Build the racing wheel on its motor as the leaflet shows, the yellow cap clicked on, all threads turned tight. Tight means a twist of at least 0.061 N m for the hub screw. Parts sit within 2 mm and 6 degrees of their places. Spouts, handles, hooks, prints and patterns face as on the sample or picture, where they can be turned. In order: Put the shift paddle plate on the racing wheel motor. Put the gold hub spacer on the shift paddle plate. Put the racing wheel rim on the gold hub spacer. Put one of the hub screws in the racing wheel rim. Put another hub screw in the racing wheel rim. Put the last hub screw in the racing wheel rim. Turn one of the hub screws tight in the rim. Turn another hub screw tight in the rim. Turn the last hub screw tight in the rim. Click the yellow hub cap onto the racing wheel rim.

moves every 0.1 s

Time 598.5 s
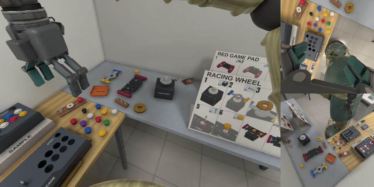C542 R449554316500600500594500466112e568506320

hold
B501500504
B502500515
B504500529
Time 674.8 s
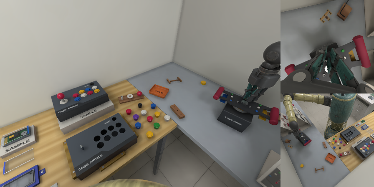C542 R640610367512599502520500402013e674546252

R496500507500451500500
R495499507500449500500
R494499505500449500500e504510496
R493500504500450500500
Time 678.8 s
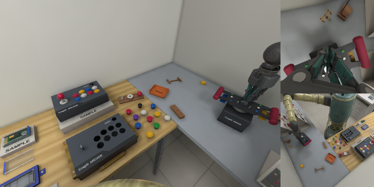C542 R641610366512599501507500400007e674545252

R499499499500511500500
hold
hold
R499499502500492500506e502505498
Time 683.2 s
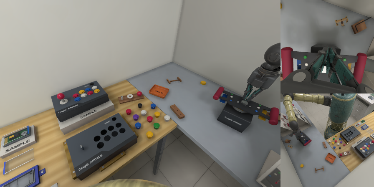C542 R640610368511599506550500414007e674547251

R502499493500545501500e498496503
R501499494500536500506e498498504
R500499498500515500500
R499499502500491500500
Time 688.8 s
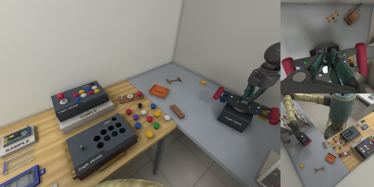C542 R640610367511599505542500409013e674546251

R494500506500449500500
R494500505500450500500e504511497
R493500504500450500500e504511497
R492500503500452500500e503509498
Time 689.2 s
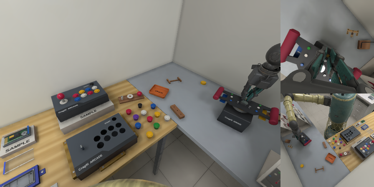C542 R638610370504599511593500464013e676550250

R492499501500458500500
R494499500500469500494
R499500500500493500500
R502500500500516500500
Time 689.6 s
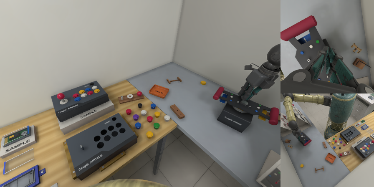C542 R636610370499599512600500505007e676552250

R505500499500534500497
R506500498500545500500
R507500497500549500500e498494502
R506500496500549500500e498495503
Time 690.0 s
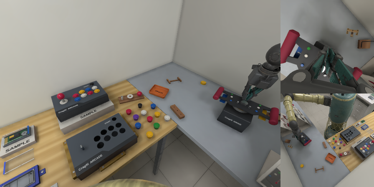C542 R638610369506599510584500446006e675549250

R505500495500549500500e497494504
R504500494500550500500e497493503
R503500494500547500500e497493503
R502500494500543500500e497494504
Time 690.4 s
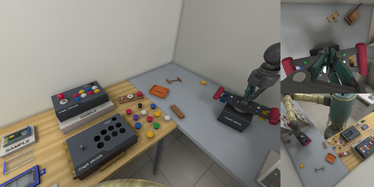C542 R640610367512599503525500403006e674546252

R501500496500527500506
R500499500500502500500
R500499504500479500500
R498500506500461500500
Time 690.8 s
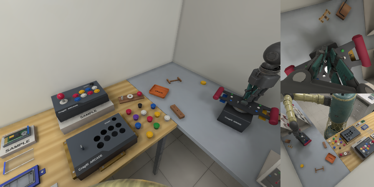C542 R641610366512599502517500401012e674546252

R496500507500452500500
R494500506500450500500e504509496
R494500506500449500500e504510496
R493500505501450499500e503509497
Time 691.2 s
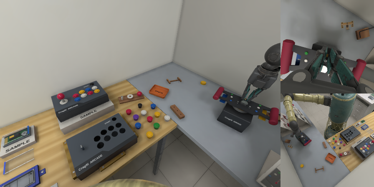C542 R639610369507599509579500439012e675549251

R492499503501451499500
R492499501500455500500
R493499500500461500494
R497500500500481500500
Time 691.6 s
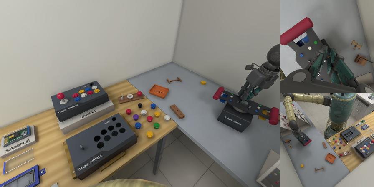C542 R636610370500599512600500503012e676551249

R500500500500505500500
R503500500500526500500
R506500499500541500500e499496501
R507500498500548500497e498495503
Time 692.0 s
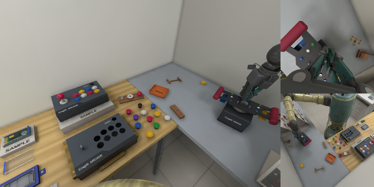C542 R637610370503599512596500471007e676550250

R506500496500549500500e498494502
R506500495500548500500
R505500494500549501500
R504500493500550501500
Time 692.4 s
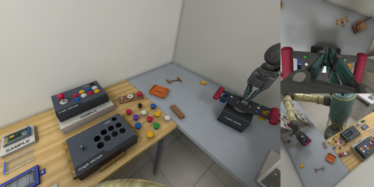C542 R640610368510599506551500414007e675548251

R502499494500546500500
R501499495500537500506
R500499498500515500500
R500499502500490500500
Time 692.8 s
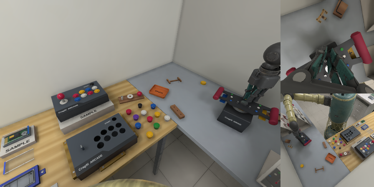C542 R641610366512599501503500400013e674545252

R498500505500469499500e502507499
R497500507500456499500e503509498
R496500507500450500500e503508497
R494499506500449500500e504508495
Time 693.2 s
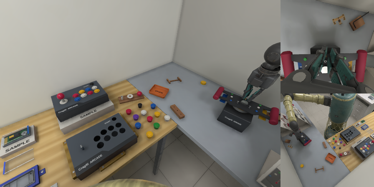C542 R640610368510599507559500419013e675548251

R493499505500450500500
R493500503500451499500
R492500502500453500500
R493500501500458500500
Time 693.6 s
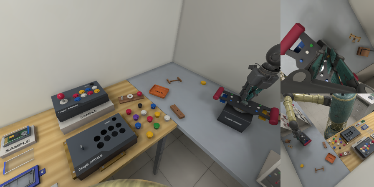C542 R637610370502599511598500481013e676551250

R495500501500469500494
R498499500500492500500
R501499500500516500500
R505499499500534500497e499497501
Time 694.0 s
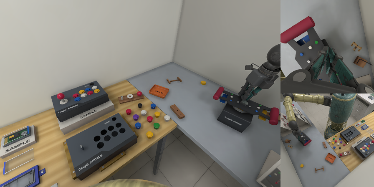C542 R636610370500599512600500495007e676551250

R506499498500545500500e499497501
R507499497500549500500
R506499496500549500500
R505499494500549500500
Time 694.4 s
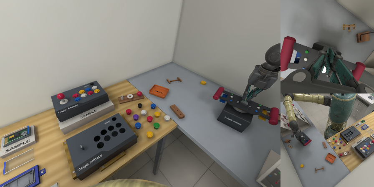C542 R639610369508599509572500431006e675548251

R504499494500550500500
R503499493500548500500e498495502
R501499494500542500500e498497503
R501499495500530500500
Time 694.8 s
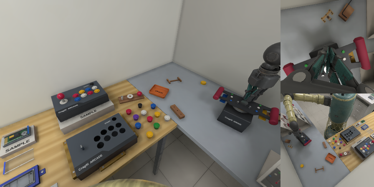C542 R641610366512599501510500401006e674546252

R500499498500514500500
hold
hold
R500499502500492500506
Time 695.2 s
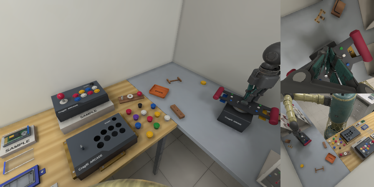C542 R641610365512599500497500400006e674545252

R500499503500482500500
R498499505500468500500
R496500506500455500500
R495500507500450500500
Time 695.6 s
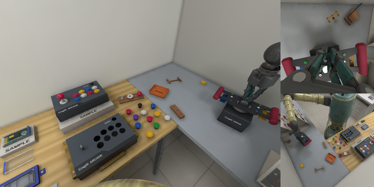C542 R640610367511599505542500409012e674546251

R495500506500450500500e504510497
R494500505500450500500e504511497
R493500504501451500500e503509497
R492499503501453500500e503507496
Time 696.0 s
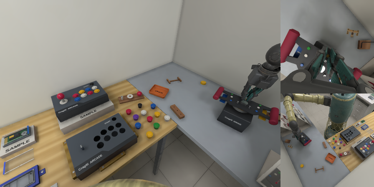C542 R638610370504599511593500464012e676550250

R492499501500457499500e502506499
R494499500500469499494
R498500500500492500500
R502500500500516500500
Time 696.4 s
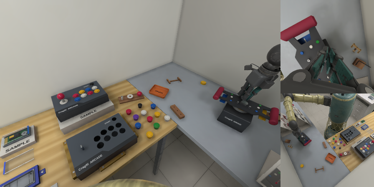C542 R636610370499599512600500505008e676552250

R505500499500535500500
R506500498500545501500
R506500497500548501497
R506500496500549500504e498496503
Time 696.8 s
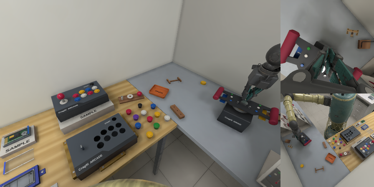C542 R638610369506599510584500446007e675549250

R505500494500549500500
R504500493500550500500
R503500493500547500500
R501500494500542500500
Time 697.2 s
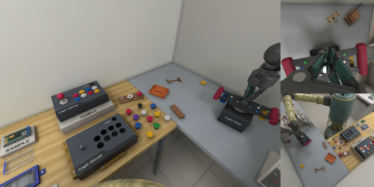C542 R641610367512599503525500403007e674546251

R500500496500527500510
R500499500500503500505
R499499503500479500500
R498499506500461500500
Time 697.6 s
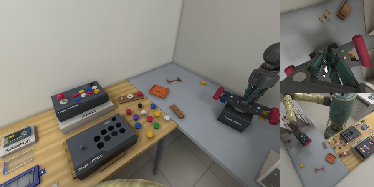C542 R641610366512599502517500401012e674545252

R496499507500452500500e504509496
R495500507500450500500e504511497
R494501506500450500500e503508497
R493500504500450499500e503508497
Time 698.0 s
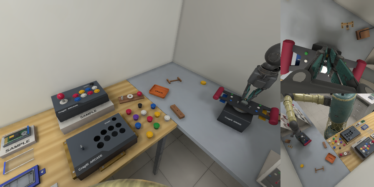C542 R639610369507599509579500439012e675549250

R492499503500451499500
R492500502500455500500
R493499501500461500495
R497499500500481500500
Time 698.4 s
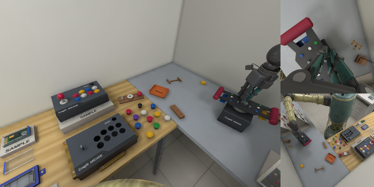C542 R636610370500599512600500503011e676552250

R500500500500504500500
R503500499500526500497
R506500498500541500500
R507500497500548500500e498495502
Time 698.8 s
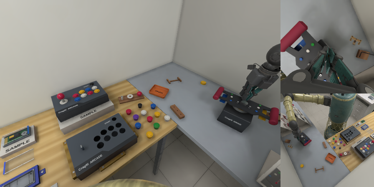C542 R637610370503599512596500471006e676550250

R506500496500549500500e498496503
R506500495500549500500
R504500494500550500500
R503500493500550500500
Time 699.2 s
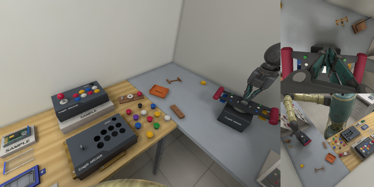C542 R640610368511599506551500414006e675547251

R502500493500546501500
R501500494500537500506
R500500498500514500500e500501501
R500500502500490500500
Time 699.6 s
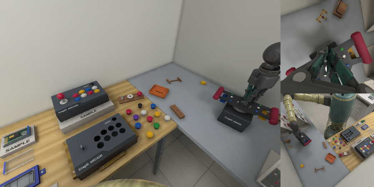C542 R641610366512599500503500400013e674545252

R499500505500470500500
R496499506500456500500
R495499507500450499500
R495500506500449499500e504509496
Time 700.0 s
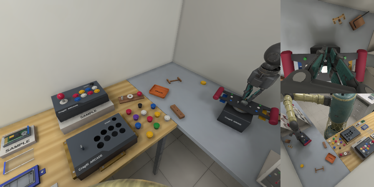C542 R640610368510599507558500419012e675547251

R493500505500449500500e504511496
R493500504500451500500e503509497
R492499503500453500500e503508497
R492499501500457500500
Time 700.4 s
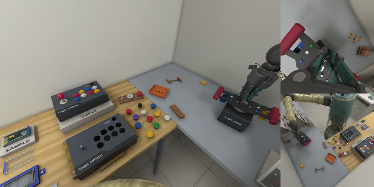C542 R637610370502599511598500480012e676551250

R494499500500469500494
R499500500500493500500
R502500500500516500500
R505500499500534500500
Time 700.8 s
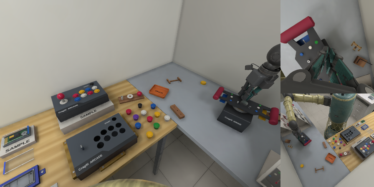C542 R636610370501599512600500495007e676551250

R506500498500545500500
R507500497500549500497
R506500496500548500500e498496503
R505500495500549500500
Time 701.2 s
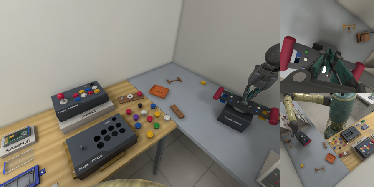C542 R639610369508599509573500431007e675548251

R504500494500550500500
R503500493501548500500
R502500494500543500500
R501500496500526500506
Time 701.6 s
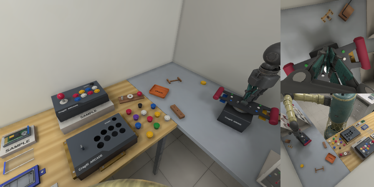C542 R641610366512599501510500400007e674545252

R500500500500503500500
R499500503500479500500
R497499506500461500500e503508498
R496499507500452500500e504510496
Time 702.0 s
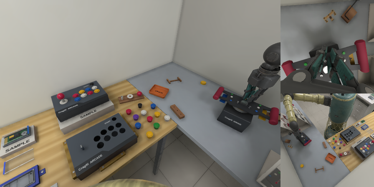C542 R640610367511599504534500406013e674546252

R495500507500450500500e504508495
R494500506500450500500e503507497
R493499504501451499500e503508497
R492500503501451500500
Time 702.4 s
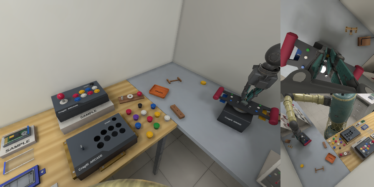C542 R638610370505599511589500455013e676550250

R493500501500455500500
R493500501500460500500
R495500501500474500500
R498499500
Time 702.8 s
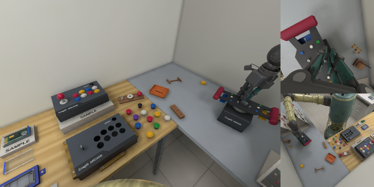C542 R635610370498599512599500510013e676552250

hold
hold
R500500500500508500494
R502500500500517500500
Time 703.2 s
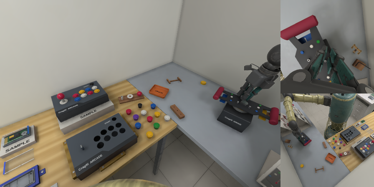C542 R635610370499599512600500506013e676552250

R504500499500530500500
R506499498500542500497e499496500
R507499497500548500500e498495502
R506499496500549500500e497492503
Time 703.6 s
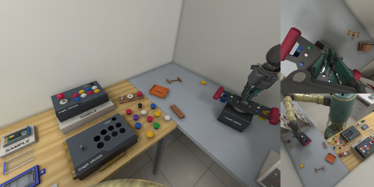C542 R638610369506599511587500451006e676550250

R505499495500549500500e497493504
R504499494500550500500
R503499493500549500500
R502499493500544501500
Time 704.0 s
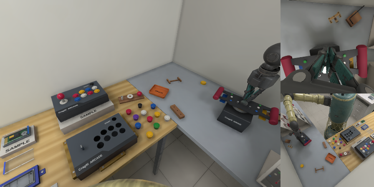C542 R640611367512599504530500405006e674546251

R501499495500533501506
R500499499500510500500
R499499502500486500500
R498500505500466500500
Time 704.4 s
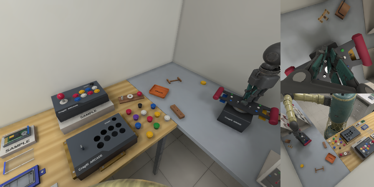C542 R641610366512599502513500401012e674545252

R497499507500454500500e503509498
R495499507500451499500e504510497
R495501506500451499500e503508497
R494500505500451500500e503508497
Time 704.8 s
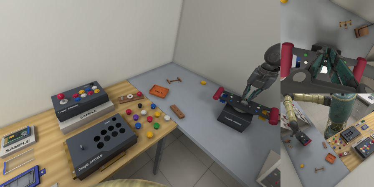C542 R639610369508599509575500434012e675549251

R492500503500452500500
R492500502500454500500
R493500501500457500500
R495499501500472500494
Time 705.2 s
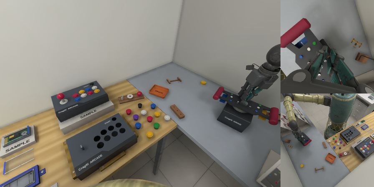C542 R636611370500599512600500498012e676551250

R499499500500495500500
R502500499500518500500
R505500499500536500500
R506500498500545500500e499497501
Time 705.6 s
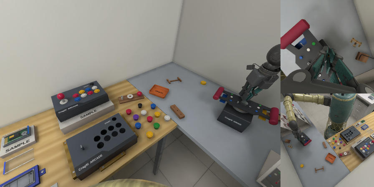C542 R637610370502599512598500479007e676550250

R506500496500549500497
R506500495500549500504
R505500495500549500500
R505500494500551500500
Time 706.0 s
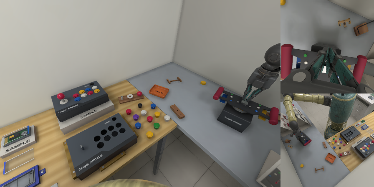C542 R640610368510599507557500418006e675548251

R503500494500548500500
R502500494500543500510
R501500496500525500506e499500503
R499500500500500500500
